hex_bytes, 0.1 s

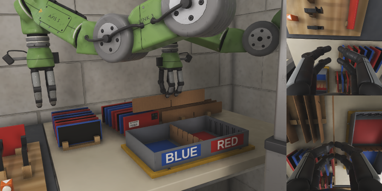R 93 177 901, 0 100 1, 43 1 -90, 0, tips 18 -6 145, 18 6 145, -18 6 146, -18 -7 146. L -285 142 696, 0 100 0, -43 0 90, 16, tips 18 16 147, 18 -16 146, -18 -16 146, -18 16 146. Base. Camera 317, -1 20 98, 100 4 0

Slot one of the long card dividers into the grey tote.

76E9088108017F681FFFF800800800800800800800800800800800800800800800800800800DEC800800800800800800800800800800800800800800800
